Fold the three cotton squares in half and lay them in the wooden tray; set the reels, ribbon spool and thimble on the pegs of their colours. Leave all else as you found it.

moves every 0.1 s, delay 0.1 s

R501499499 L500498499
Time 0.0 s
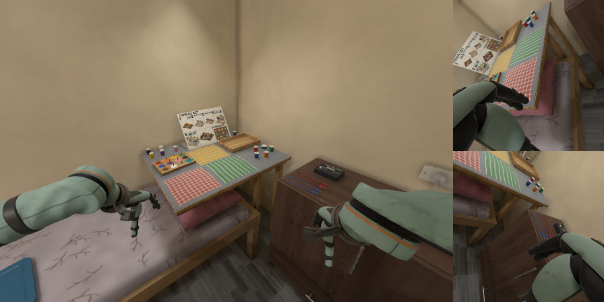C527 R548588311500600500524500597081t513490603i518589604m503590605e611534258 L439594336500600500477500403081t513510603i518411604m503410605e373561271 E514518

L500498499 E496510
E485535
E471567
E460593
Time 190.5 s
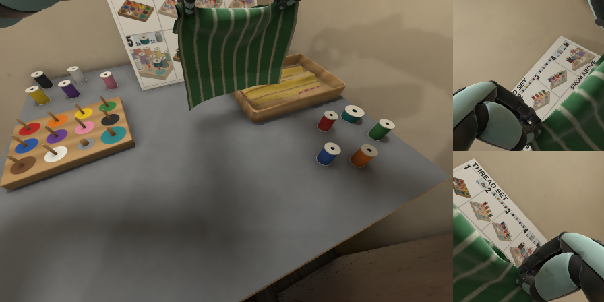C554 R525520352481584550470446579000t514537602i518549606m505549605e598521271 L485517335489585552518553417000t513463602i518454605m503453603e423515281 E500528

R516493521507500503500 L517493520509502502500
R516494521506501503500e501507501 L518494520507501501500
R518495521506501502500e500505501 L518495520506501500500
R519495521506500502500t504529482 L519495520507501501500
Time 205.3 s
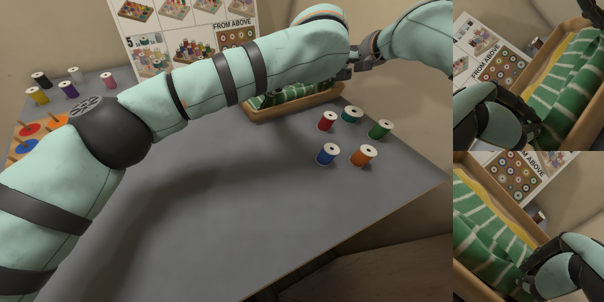C554 R565566358495599513467486593000t514537603i518549606m504548605e609533265 L525565342498599515517515403000t513463602i519453605m503453604e462539284 E500528

R499503499496500498500 L500504498496500499500
R500502498497500498500m500488494 L500503498497500499500
R500501498498500499500 L499502498497501499500
R499501498498500499500 L498501498
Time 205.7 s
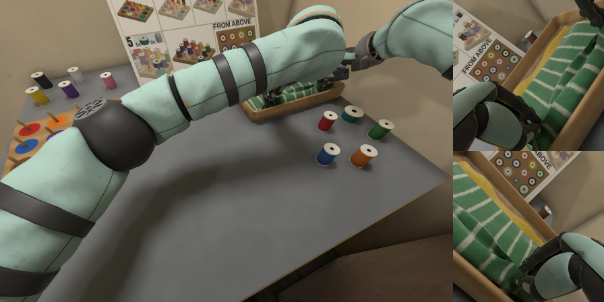C554 R566568358497600508467491594000t514537603i518549606m505548605e607533266 L526567341499600509517509402000t513463602i519453605m503453604e463540284 E500528

L498500498
hold
hold
hold
R499495499 L499495499
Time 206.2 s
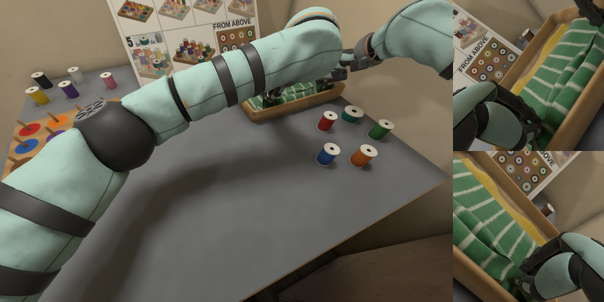C554 R566568358498600506467493594000t514537603i518549606m505548605e607533267 L526568341499600507516507402000t513463602i519453605m503453604e462540284 E500528

R499491499 L499490499
R499488500 L498487499499499500500
R498486501 L497485500
R497486502 L498485501
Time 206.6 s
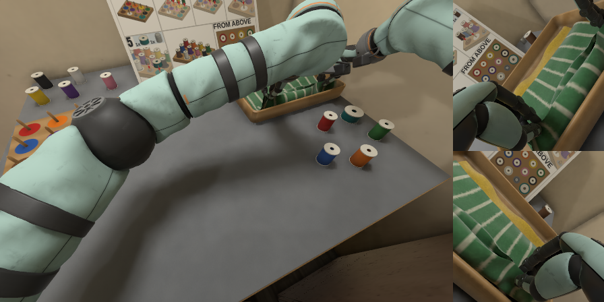C554 R566565358498600507467493594000t514537603i518549606m505548605e606532267 L526564341499600507517507402000t513463602i519453605m503453604e463537283 E500528

R498487502 L497486502
R498488503 L497487502
R497488504e491496507 L497489503
R495489506e489495507 L496490505
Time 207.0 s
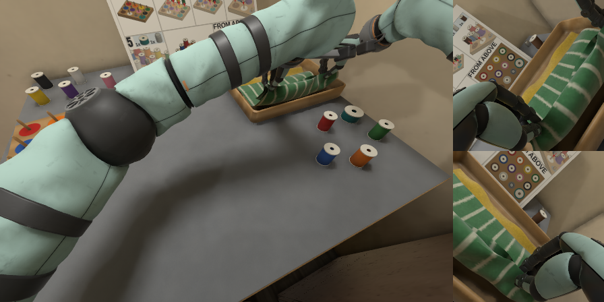C554 R565560360498600506467493594000t514537603i518549606m505548605e604530269 L525559343499600506517506402000t513463602i519453605m503453604e464534283 E500528

R495490508 L494490508
R494492509 L493492509
R494497509 L493496509
R494499511501500500500 L493500511
